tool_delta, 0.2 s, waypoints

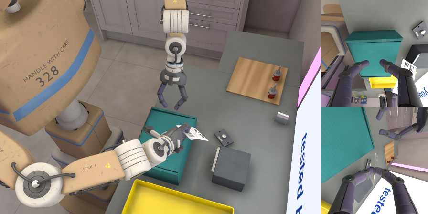R 25 783 472, 43 64 64, 46 -76 46, 0, tips 0 -6 144, 0 6 145. L -20 812 610, -11 94 -33, 95 0 -33, 24, tips 0 20 146, 0 -20 146. Base. Camera 985, -6 80 60, 100 7 0

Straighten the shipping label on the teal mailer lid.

R543489494499531482500t500506497i500490495 L500500500500500500501t500501500i500500500 B500500500
